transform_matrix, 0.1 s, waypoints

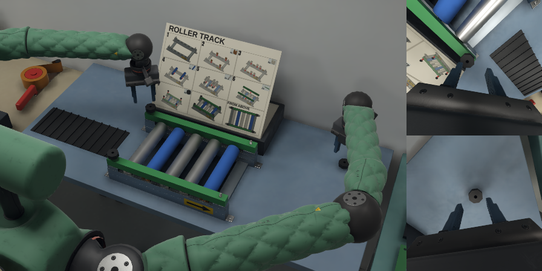R 901 -567 64, 0 0 -100, -34 -94 0, 52. L 774 114 160, 0 1 -100, -56 83 0, 51. Base. Camera -390 -682 1322, 65 32 -69, 43 -90 -1
right matrix: 0.942 -0.335 -0.001 0.901 -0.335 -0.942 0.005 -0.567 -0.002 -0.004 -1.000 0.064; gripper: 0.052
left matrix: -0.827 -0.563 0.000 0.774 -0.563 0.827 0.006 0.114 -0.003 0.005 -1.000 0.160; gripper: 0.051
base: 0.000 0.000 0.000

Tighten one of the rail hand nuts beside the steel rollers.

right matrix: 0.942 -0.335 0.004 0.904 -0.335 -0.942 0.000 -0.574 0.004 -0.001 -1.000 0.062
left matrix: -0.708 -0.706 0.001 0.783 -0.706 0.708 0.005 0.097 -0.004 0.003 -1.000 0.160
